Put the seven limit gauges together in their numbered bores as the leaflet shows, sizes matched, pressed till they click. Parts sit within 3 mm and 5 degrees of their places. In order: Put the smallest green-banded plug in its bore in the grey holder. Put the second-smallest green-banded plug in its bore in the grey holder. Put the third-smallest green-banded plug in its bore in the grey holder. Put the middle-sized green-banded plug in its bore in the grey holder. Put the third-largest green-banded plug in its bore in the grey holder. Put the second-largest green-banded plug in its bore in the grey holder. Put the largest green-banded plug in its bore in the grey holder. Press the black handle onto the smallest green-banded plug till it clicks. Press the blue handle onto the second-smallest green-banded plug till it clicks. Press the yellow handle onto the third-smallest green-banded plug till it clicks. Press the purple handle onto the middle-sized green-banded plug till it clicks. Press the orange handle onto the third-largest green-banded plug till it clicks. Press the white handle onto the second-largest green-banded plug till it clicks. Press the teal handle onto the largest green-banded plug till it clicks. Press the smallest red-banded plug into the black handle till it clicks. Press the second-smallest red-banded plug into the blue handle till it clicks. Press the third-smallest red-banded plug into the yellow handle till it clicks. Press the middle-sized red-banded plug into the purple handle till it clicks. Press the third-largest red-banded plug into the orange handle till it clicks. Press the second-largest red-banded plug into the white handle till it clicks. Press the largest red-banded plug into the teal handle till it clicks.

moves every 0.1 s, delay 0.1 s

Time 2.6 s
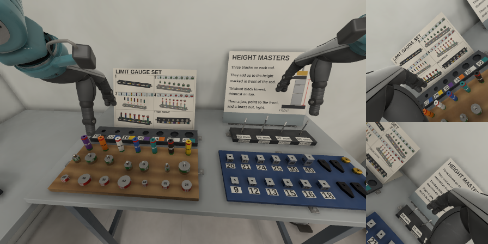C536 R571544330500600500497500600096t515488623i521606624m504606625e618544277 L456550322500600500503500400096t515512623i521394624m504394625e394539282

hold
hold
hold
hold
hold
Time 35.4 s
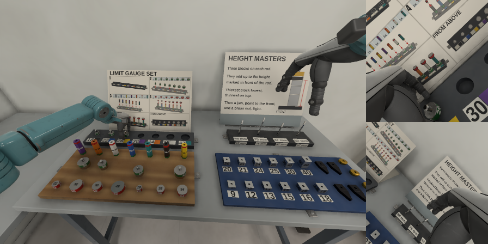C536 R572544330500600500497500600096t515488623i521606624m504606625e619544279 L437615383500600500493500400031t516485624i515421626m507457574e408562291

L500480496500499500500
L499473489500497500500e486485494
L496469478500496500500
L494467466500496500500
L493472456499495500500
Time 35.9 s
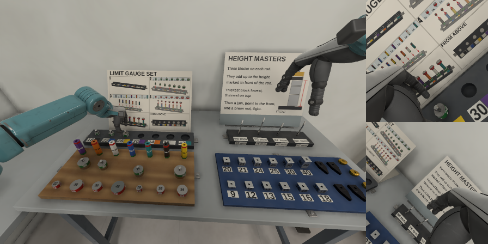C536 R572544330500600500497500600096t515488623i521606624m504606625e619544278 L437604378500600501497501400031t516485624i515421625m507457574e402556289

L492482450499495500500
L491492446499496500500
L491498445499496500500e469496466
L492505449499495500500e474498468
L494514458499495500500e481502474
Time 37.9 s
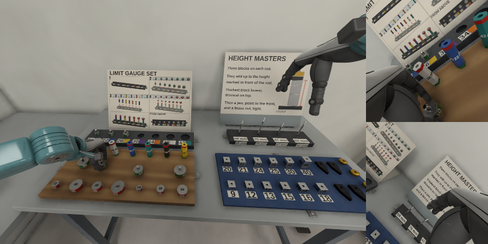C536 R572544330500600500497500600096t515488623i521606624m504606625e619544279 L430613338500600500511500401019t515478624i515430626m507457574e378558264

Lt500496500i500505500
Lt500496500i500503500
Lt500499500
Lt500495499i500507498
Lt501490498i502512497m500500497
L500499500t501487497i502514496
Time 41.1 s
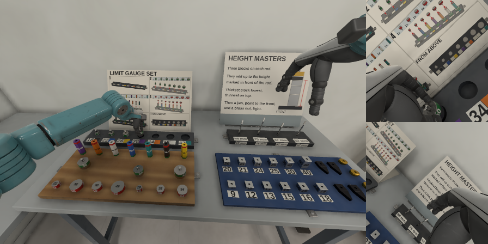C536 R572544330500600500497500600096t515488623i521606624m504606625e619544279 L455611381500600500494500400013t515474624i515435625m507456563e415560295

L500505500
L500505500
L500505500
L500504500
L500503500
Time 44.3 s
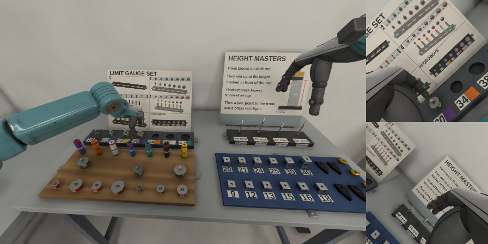C536 R572544330500600500497500600096t515488623i521606624m504606625e620544279 L458597365500600501493501400034t515488624i515420626m506457574e403554290

L510504453e484499488
L510506452e486502489
L509510455e489505491
L508515461
L506517470
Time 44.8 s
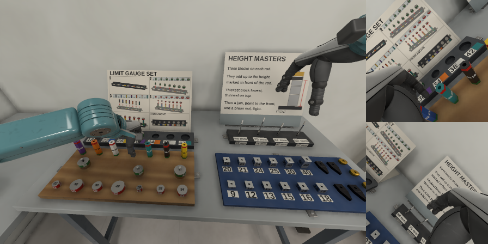C536 R572544330500600500497500600096t515488623i521606624m504606625e620544279 L463598341500600501493501400034t515488624i515420626m506457574e394555284

L504516478
L503511486
L501506494
hold
hold
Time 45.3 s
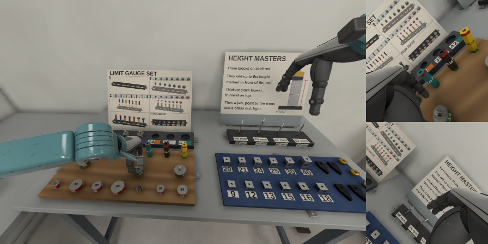C536 R572544330500600500497500600096t515488623i521606624m504606625e619544279 L464605331500600500493500400034t515488624i515420626m506457574e393559282

hold
L500508500t500495500i500505500
L500515499
L501518499t500495500i500505500
L501516500t500496500i500506500
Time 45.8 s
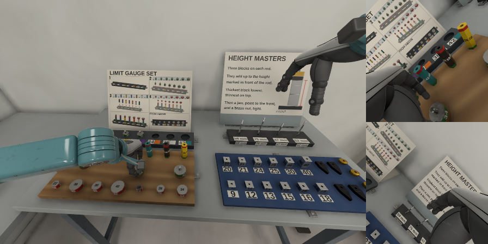C536 R572544330500600500497500600096t515488623i521606624m504606625e619544279 L464609330500600500493500400029t515484624i515424626m506457574e393560281

L500511500t500496500i500506500
L499506500t500496500i500506500
Lt500496500i500506500
L500501500t500496500i500506500
Lt500496500i500501500
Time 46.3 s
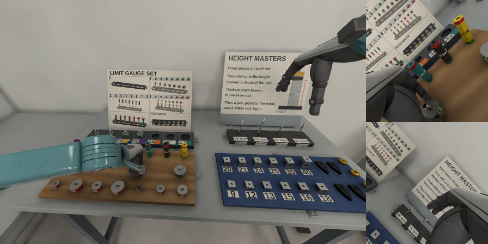C536 R572544330500600500497500600096t515488623i521606624m504606625e619544279 L464613330500600500493500400020t515478624i515431626m506457574e393563281

Lt499500500i500503500
Lt500495499i501507498m500500499
Lt501490498i502513497m500500497
Lt501486497i502515496
L500499500m500500497
L500493501t501486497m500500497
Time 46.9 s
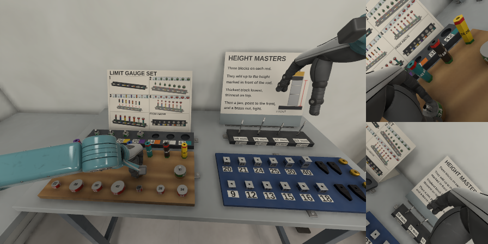C536 R572544330500600500497500600096t515488623i521606624m504606625e619544279 L464613330500600500493500400017t515477624i516434625m506457572e393563281

L501486504m500500497
L502477510m500500497e504485506
L502469516
L504462523m500500497
L504461529
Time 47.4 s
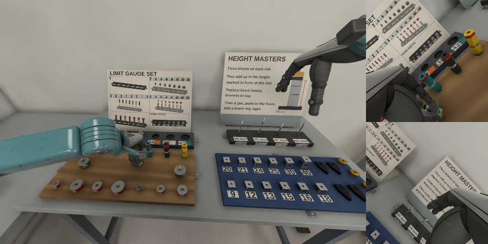C536 R572544330500600500497500600096t515488623i521606624m504606625e620544279 L465603336500600500493500400017t515477624i515434625m506456568e394558283

L506471538m500500497
L507484545
L508497549e527496518
L507505550m500499498e529499517
L506517547e529505515
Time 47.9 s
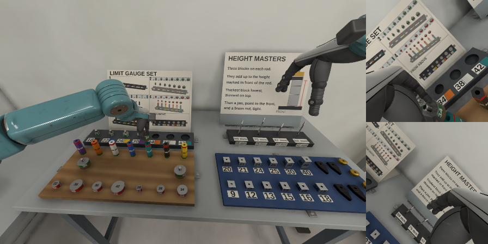C536 R572544330500600500497500600096t515488623i521606624m504606625e620544278 L469593357500600499493499400017t515477624i515434625m506456564e405552291

L506527542
L505531537
L504528532
L503523523
L502519515
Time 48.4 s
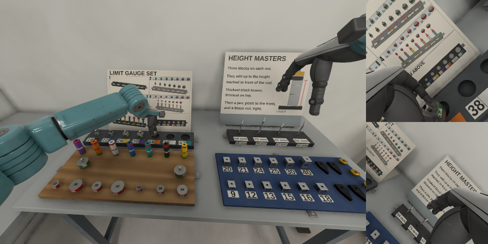C536 R572544330500600500497500600096t515488623i521606624m504606625e619544278 L472605377500600499493499400017t515477624i515434625m506455563e421557297

L501512507
hold
hold
hold
L500503501
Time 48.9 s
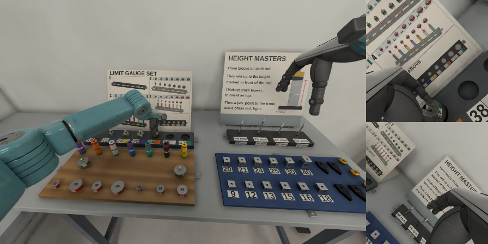C536 R572544330500600500497500600096t515488623i521606624m504606625e619544279 L472609380500600500493500400017t515477624i515434625m506455563e425559298

L500506502
L500507502
L500506501
L500505500
L499505500
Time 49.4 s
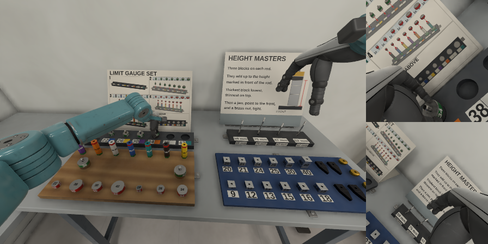C536 R572544330500600500497500600096t515488623i521606624m504606625e619544279 L472612380500600500493500400017t515477624i515434625m506455563e426560298

L500505500
L500504500
L500503500
hold
hold
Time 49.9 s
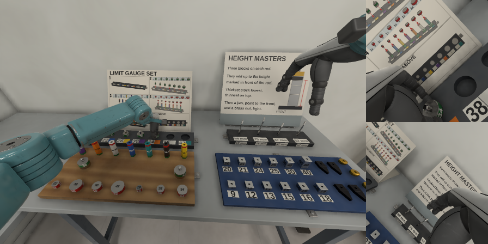C536 R572544330500600500497500600096t515488623i521606624m504606625e619544279 L472615380500600500493500400017t515477624i515434625m506455563e426562298

Lt501489498i501510498
Lt500496499i500503499
Lt500501500i500499500
Lt500501500i500499500
Lt500502500i500498500
Lt500502500i500498500
Lt500505500i500492500m500500502
Lt500510500i501485500m500501506
Lt500510500i501482499
Lt500506500i501486499m500500506
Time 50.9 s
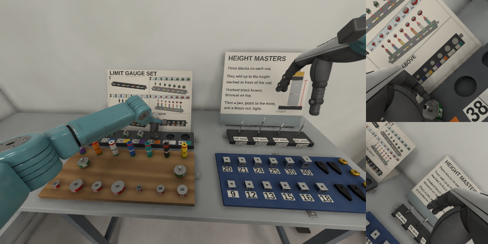C536 R572544330500600500497500600096t515488623i521606624m504606625e619544279 L472615380500600500493500400028t515484625i515425626m506456565e426562298

Li500497500m500500506
Li499503501
Lm500500503
Li500503500
L500499500m500500501
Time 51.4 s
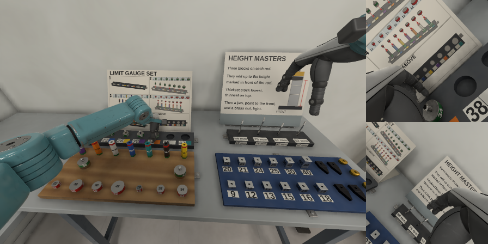C536 R572544330500600500497500600096t515488623i521606624m504606625e619544279 L472615380500600500493500400038t515490625i515416626m506457573e426562298

L500493500
L499486499
L494478496500498500500
L487474491500497500500e481485497
L476474484500497500500
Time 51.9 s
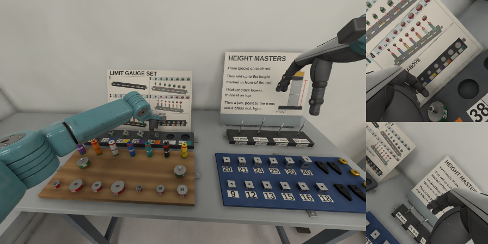C536 R572544330500600500497500600096t515488623i521606624m504606625e619544278 L471609380500600500494500400038t515490625i516417625m506457574e424560298

L467476478500497500500
L462478474
L461480474499498500500
L460487473499497500500
L458494472499497500500e461495473
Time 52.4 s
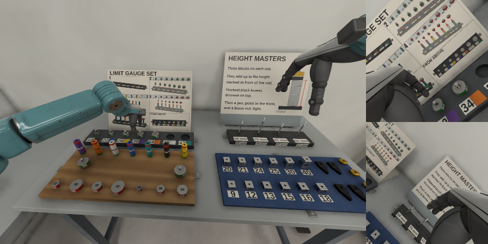C536 R572544330500600500497500600096t515488623i521606624m504606625e620544279 L455597369500600501499501400038t515490625i516417625m506457574e404554290

L457499470499497500500
L457500470499497500500
L457501471499497500500
L457501472499497500500
L458500472499497500500
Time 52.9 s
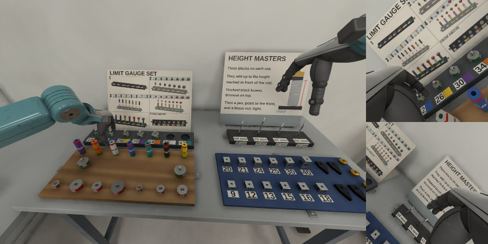C536 R572544330500600500497500600096t515488623i521606624m504606625e619544279 L433596354500600501505501400038t515490625i516417625m506457574e385553274

L460502472499497500500
L466510476500497500500
L474518483500497501500
L484521490
L492519494499499500500
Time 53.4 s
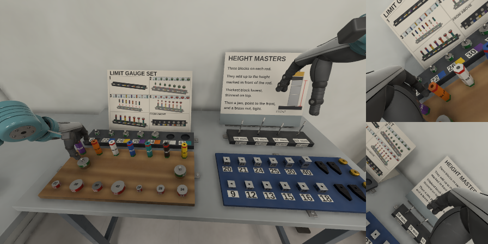C536 R572544330500600500497500600096t515488623i521606624m504606625e620544279 L413599341500600501510501401038t515490625i516417625m506457574e373553257

L496512497
hold
hold
hold
L500508500t500496500i500505500e501498502
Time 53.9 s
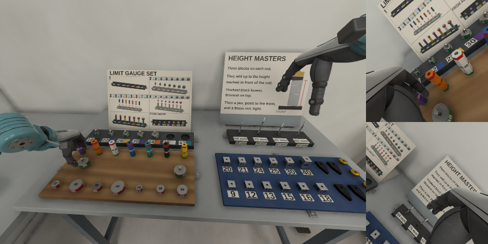C536 R572544330500600500497500600096t515488623i521606624m504606625e619544279 L411605340500600500511500401038t515490625i516417625m506457574e372554254

L500516500
L500518500t500496500i500505500
L500516500t500496500i500505500
L500510501t500496500i500505500
L500506500t500496500i500505500
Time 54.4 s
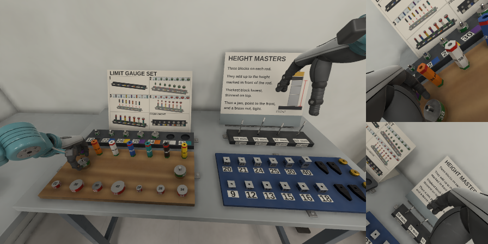C536 R572544330500600500497500600096t515488623i521606624m504606625e620544279 L411612340500600500511500401029t515485625i516424625m506457574e373555255

Lt500496500i500505500
L500501500t500496500i500505500
Lt500495500i500505500
Lt500495500i499500500
Lt500499500i500502500
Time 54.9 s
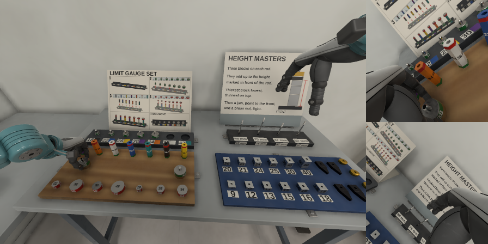C536 R572544330500600500497500600096t515488623i521606624m504606625e619544278 L411613340500600500511500401021t515479625i515429626m506457574e373556255

Lt500495499i500507499m500500499
Lt500490498i501513497m500500497
L500499500t501487497i502515496
L500493500m500500497
L501484501t501485497i502515497m500500497
L504473502500501500500m500500497
L509465504500502500500m500500497
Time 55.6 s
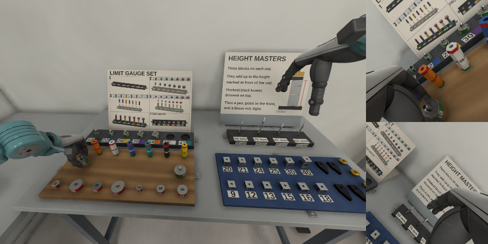C536 R572544330500600500497500600096t515488623i521606624m504606625e620544278 L411609340500600500511500401020t515478624i515431626m507456570e373555255

L519461509500503500500
L529463514500503500500i502514496m500500497
L538475520500503500500
L544487523500502500500m500500497e524496539
L548494524500502500500e528498540
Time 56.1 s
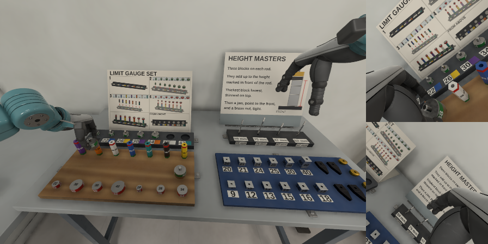C536 R572544330500600500497500600096t515488623i521606624m504606625e619544279 L425593347500600500506500400019t515479625i516431626m507456566e378552265

L549497525500502500500e531499538
L549500525500503500500m500499498e534501536
L549500525501503500500e536500533
L548504524501503500500
L547508524
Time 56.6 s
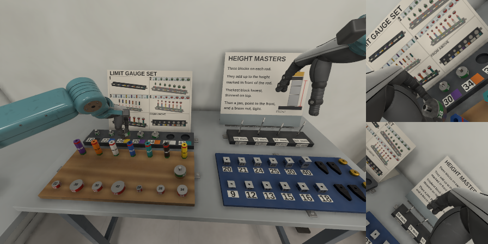C536 R572544330500600500497500600096t515488623i521606624m504606625e620544278 L451593360500600500501500400020t515479625i516431626m507455563e395552284

L546514523500502500500
L546518523501503500500
L545520522501503500500
L544520522501503500500
L541519521501503500500e545505512
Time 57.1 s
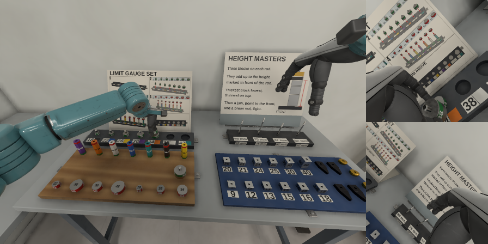C536 R572544330500600500497500600096t515488623i521606624m504606625e620544278 L475601371500600499497499400020t515479625i516431626m507455563e418555296

L536517518501502500500e542503508
L526514514501502500500
L516513509
L507509504
hold
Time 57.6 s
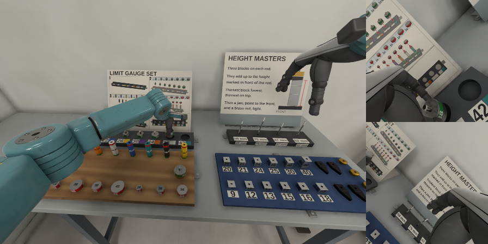C536 R572544330500600500497500600096t515488623i521606624m504606625e619544279 L490609378500600500493500400020t515479625i516431626m507455563e438558300

hold
hold
hold
L500502501
L499505502
L500506502
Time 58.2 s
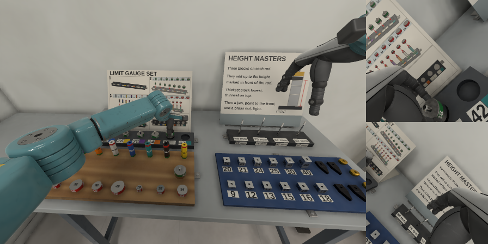C536 R572544330500600500497500600096t515488623i521606624m504606625e619544278 L490610379500600500494500400020t515479625i516431626m507455563e439559300

L500505501
L500505500
L500505499
L500506500
L500505500
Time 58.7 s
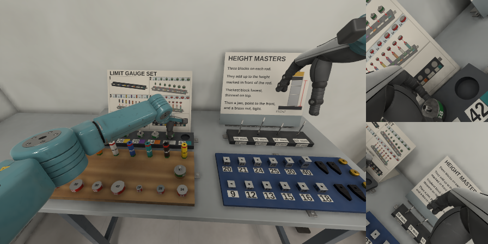C536 R572544330500600500497500600096t515488623i521606624m504606625e619544279 L490613379500600500494500400020t515479625i516432626m507455563e439560300

hold
hold
hold
L500500500t501493499i501507499
Lt499500500i500501500
Lt500501500i500499500
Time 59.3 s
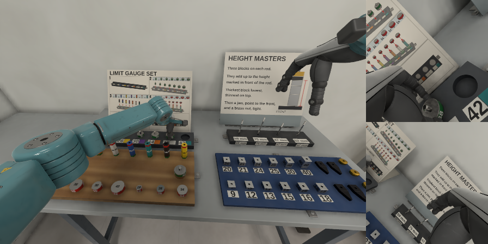C536 R572544330500600500497500600096t515488623i521606624m504606625e619544279 L490615379500600500493500400020t515479625i516432626m507455563e440561300

Lt500501500i500498500
Lt500502500i500498500
Lt500502500i500497500
Lt500508499i500490499m500501504
Lt500511500i500486500m500502507
Lt500508500m500501509
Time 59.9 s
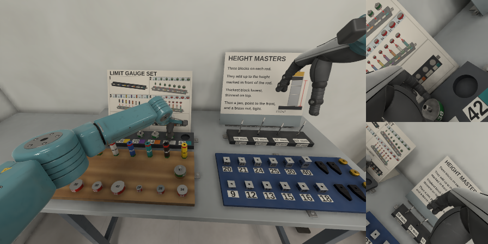C536 R572544330500600500497500600096t515488623i521606624m504606625e619544279 L490615379500600500494500400030t515485624i516424625m507456564e440561300

hold
Li500499500m500499505
hold
hold
hold
L500496500
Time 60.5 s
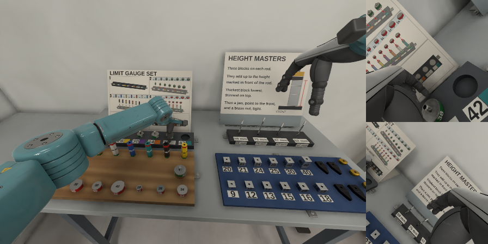C536 R572544330500600500497500600096t515488623i521606624m504606625e619544279 L490615379500600500494500400040t515491625i516415626m507456574e440561300

L500489500
L501481497
L502475491
L504471482
L507469471e479485499
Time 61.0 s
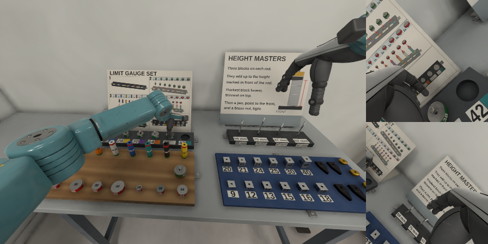C536 R572544330500600500497500600096t515488623i521606624m504606625e619544278 L490608377500600500493500400040t515491625i516415626m507456574e437558300

L510473461e479486499
L511480456e482490498
L511489453e485496497
L512496451e488501497
L512500450e492503498
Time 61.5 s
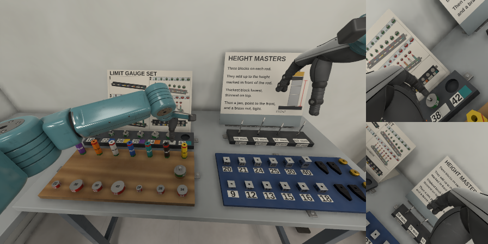C536 R572544330500600500497500600096t515488623i521606624m504606625e620544278 L495596358500600501493501400040t515491625i516415626m507456574e427553299

L512502450e497502499
L512507454e500504500
L510515462e502509500
L507521473e503512499
L504521484
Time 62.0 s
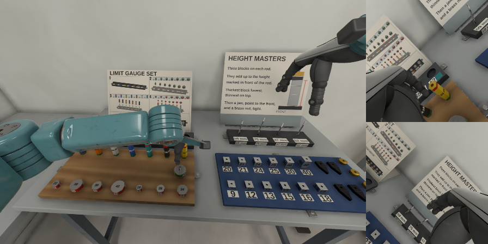C536 R572544330500600500497500600096t515488623i521606624m504606625e619544279 L500598334500600501494501400040t515491625i516415626m507456574e425555299

L503516492
L501508497
L500502500
hold
hold
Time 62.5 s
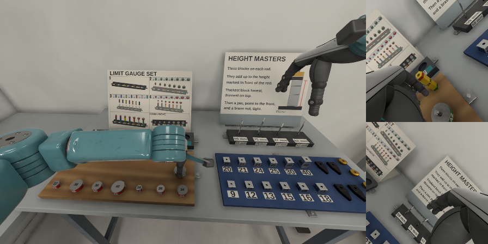C536 R572544330500600500497500600096t515488623i521606624m504606625e620544278 L501605329500600500493500400040t515491625i516415626m507456574e426559298

L500508500t500496500i500504500
L500516500
L500518500
L500516500t500497500i500504500
L500511500t500497500i500505500
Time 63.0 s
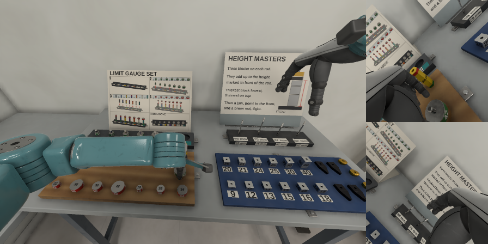C536 R572544330500600500497500600096t515488623i521606624m504606625e620544278 L501611329500600500494500400035t515488625i516419626m507456574e426562298

L500506500t500497500
Lt500496500i499506500
L500501499t500496500i499506500
Lt500496500i500506500
Lt500495500
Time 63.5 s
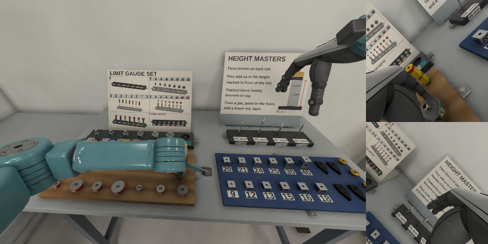C536 R572544330500600500497500600096t515488623i521606624m504606625e620544278 L501613329500600500494500400026t515483625i515427626m507456574e426564297

L500500500t500495500i500502500
Lt500497499i500506499
Lt500493499i501511498m500500498
L500499500t501488497i502516496m500500497
L500493501t501487497m500500497
L500485503t501485497i502515496m500500497
L501474506m500500497e501484504
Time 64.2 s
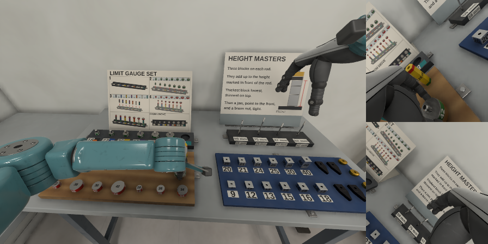C536 R572544330500600500497500600096t515488623i521606624m504606625e620544278 L501612329500600500494500400023t515481624i515430625m507456571e426564297

L502466511m500500497e502479505
L503461520m500500497e505477505
L503461528e508477504
L504472538m500500497e511483503
L505486547e517490503
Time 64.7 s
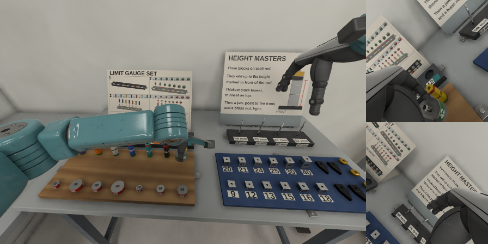C536 R572544330500600500497500600096t515488623i521606624m504606625e619544279 L502596337500600500494500400023t515481624i515430625m507456567e428553299

L506498552m500500497e522496503
L506504552e524500502
L505516547e527506502
L504526542m500499499e529511500
L504530537e530513498
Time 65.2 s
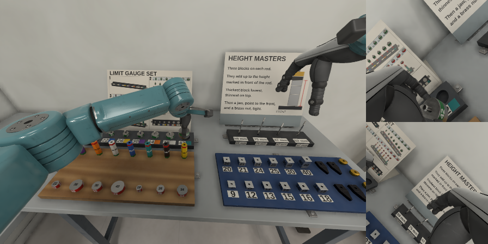C536 R572544330500600500497500600096t515488623i521606624m504606625e619544278 L506595362500600499494499400023t515481624i515430625m507456564e441552301

L503528532e532511497
L502525523
L501519515
L501512507
hold
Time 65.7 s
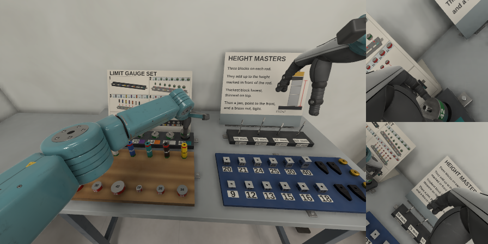C536 R572544330500600500497500600096t515488623i521606624m504606625e619544278 L507608377500600499493499400023t515481624i515430625m507455563e455557299

hold
hold
L500502501
L500505502
L500506501
